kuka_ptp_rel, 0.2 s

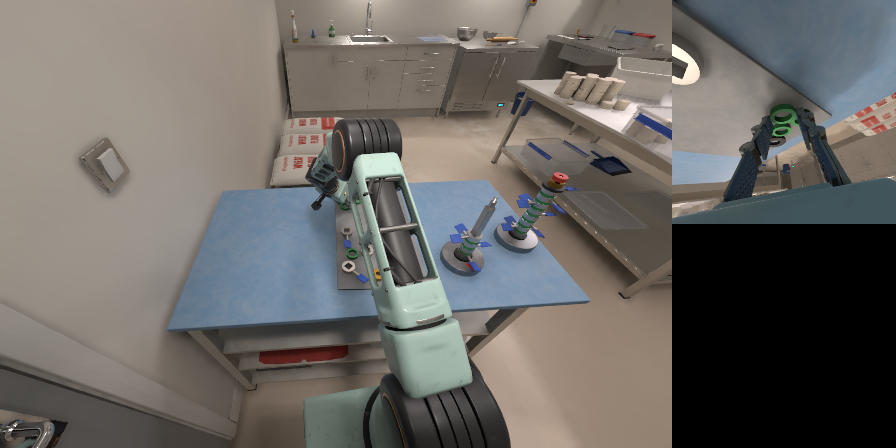R joints -4 56 6 77 -58 35 92, 745 -23 43, 44 -36 -82, 64 77 0, 40. Torso joints 341. Base. Camera 1 123 680, 70 -10 -71, -15 -99 0

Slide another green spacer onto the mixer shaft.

PTP_REL {A1 1.34, A2 -4.12, A3 1.16, A4 2.11, A5 1.47, A6 1.91, A7 -1.90}
GRIP(30.2)
